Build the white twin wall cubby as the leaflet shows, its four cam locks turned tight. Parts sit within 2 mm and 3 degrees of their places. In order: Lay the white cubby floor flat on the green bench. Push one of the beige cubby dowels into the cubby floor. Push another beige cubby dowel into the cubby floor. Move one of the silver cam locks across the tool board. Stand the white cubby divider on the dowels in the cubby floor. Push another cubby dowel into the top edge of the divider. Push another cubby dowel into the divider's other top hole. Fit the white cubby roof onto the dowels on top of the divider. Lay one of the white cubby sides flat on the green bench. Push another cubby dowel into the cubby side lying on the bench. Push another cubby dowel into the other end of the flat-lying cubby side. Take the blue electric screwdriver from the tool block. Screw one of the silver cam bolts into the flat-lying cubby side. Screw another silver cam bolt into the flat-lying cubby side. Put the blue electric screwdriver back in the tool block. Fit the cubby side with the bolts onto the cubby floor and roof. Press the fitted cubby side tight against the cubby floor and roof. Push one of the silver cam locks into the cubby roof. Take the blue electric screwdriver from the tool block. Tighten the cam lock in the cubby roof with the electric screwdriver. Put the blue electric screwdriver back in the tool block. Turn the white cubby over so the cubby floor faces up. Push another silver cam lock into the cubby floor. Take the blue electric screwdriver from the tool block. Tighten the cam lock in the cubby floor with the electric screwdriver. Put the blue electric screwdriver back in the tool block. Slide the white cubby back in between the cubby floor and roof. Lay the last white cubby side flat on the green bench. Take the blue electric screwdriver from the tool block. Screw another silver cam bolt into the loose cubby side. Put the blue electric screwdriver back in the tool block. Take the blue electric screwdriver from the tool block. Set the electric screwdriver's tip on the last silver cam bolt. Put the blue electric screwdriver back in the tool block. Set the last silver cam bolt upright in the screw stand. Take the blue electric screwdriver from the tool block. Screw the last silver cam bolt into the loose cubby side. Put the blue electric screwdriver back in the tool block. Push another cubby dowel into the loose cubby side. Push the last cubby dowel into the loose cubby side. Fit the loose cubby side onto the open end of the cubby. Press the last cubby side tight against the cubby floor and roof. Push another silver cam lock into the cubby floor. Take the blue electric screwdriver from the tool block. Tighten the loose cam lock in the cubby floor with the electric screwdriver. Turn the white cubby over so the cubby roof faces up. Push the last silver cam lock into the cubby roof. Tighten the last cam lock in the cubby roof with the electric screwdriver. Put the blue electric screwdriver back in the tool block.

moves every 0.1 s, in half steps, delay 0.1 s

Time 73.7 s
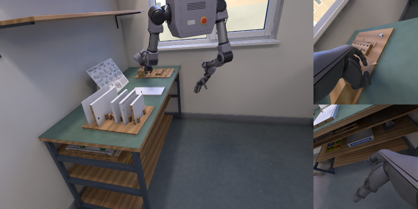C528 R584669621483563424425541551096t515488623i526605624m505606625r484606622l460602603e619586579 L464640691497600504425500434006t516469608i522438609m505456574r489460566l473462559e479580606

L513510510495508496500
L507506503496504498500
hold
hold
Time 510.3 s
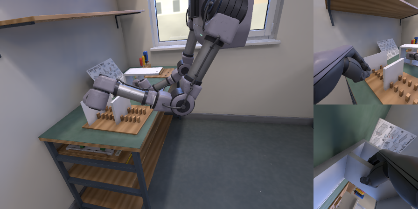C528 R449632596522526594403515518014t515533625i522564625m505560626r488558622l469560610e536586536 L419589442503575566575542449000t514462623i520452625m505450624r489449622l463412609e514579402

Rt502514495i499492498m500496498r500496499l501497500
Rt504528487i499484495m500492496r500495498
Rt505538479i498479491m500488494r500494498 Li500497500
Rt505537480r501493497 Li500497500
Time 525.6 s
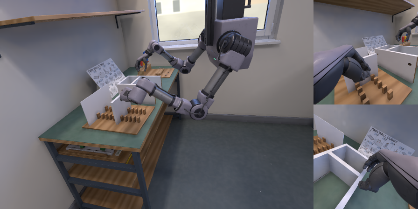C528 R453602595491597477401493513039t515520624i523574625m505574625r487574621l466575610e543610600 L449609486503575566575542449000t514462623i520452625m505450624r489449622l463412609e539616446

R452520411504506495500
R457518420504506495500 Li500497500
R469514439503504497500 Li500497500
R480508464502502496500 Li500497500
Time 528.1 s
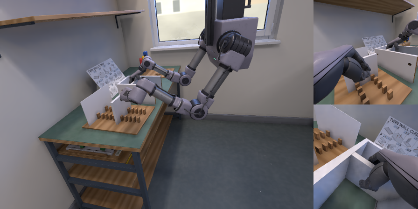C528 R442625572493598480402497517028t515524624i522568625m505567626r487569621l467572610e540617565 L449609486503575566575542449000t514462623i520452625m505450624r489449622l463412609e539616446

Rt500503500i500495500m500494500r500496500l501496500 Li500497500
Rt500503500i499495500m500494500r500496500l501495500 Li500498500
Rt500504500i499495500m500494500r500496500l501494500 Li500498500
Ri500499500m500494500r500496500l501494500
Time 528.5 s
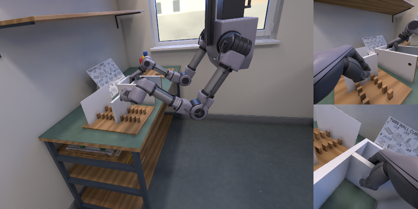C528 R442625572493598480402497517019t515528624i522563626m505561626r488564621l468565610e540617565 L449609486503575566575542449000t514462623i520452625m505450624r489449622l463412609e539616446

Rt500504500m500500499r500496500l501493500 Li500497500
Rt500504500i500501499r500496500l501493500 Li500497500
Rt500504500r500496500l501493499 Li500497500
Rt500504501r500496500l501493499 Li500497500
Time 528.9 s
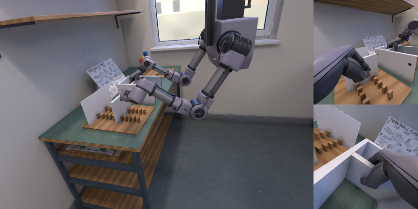C528 R442625572493598480402497517016t515532624i522564625m505562625r488559621l470557610e540617565 L449609486503575566575542449000t514461623i520452625m505450624r489449622l463412609e539616446

Rt500504500r500496500 Li500498500
Rt500503500r500501500l500501500 Li500498500
Rt501514495i499493498m500496499r500498499l499504500
Rt503528487i499486495m500492497r500496498
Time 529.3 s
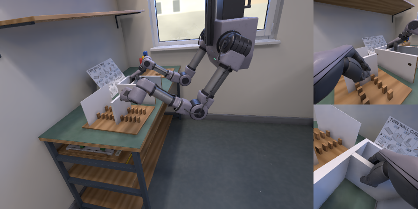C528 R442625572493598480401497517013t515535625i522564625m505561625r488559622l470556609e540617565 L449609486503575566575542449000t514462623i520452625m505450624r489449622l463412609e539616446

Rt505538479i498480492m500489495r500494498 Li500497500
Rt505536481m500489495l500499500 Li500497500
Ri498480492m500488495 Li500497500
Li500498500
Li500498500
hold
Li500497500
R501498503497500501500 Li500497500
R505488515488500504500 Li500497500
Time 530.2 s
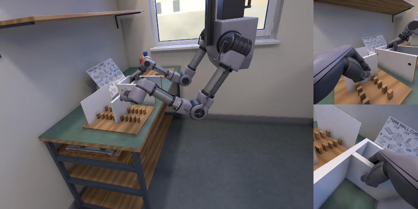C528 R442625572493598480402497517010t515537624i522563625m505561625r488558621l470557609e540617565 L449609486503575566575542449000t514462623i520452625m505450624r489449622l463412609e539616446

R509478530477500508500 Li500497500
R511466541471500512500 Li500498500
R510460543471500512500 Li500498500
R510462543469500511500
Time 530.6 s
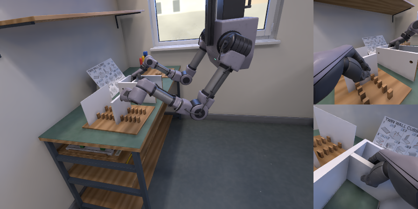C528 R444622577488593465402494518010t515537624i522563625m505560625r488558621l470557609e545618581 L450609486503575566576542449000t514462623i520452625m505450624r489449622l463412609e539616446

R512462544469500513500
R512466544469500513500 Li500497500
R512472544469500511500 Li500497500
R512476544469500511500 Li500497500
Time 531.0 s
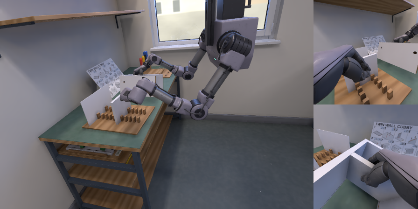C528 R447617585482582446402491519010t515536624i522563625m505560625r488558621l470557609e554615603 L449609486503575566575542449000t514462623i520452625m505450624r489449622l463412609e539616446

R513480547467500512500 Li500498500
R514484549468500510500 Li500498500
R516486550469500511500
R515492547469500511500 Li500497500
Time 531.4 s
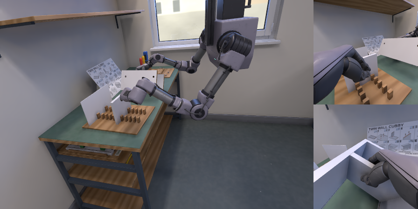C528 R450613594477566429403489521010t515536624i522563625m505560625r488558621l470557609e565606621 L449609486503575566575542449000t514462623i520452625m505450624r489449622l463412609e539616446

R515496547468500510500 Li500497500
R514500549469500511500 Li500497500
R516504550469502511500 Li500497500
R514508549470502509500 Li500498500
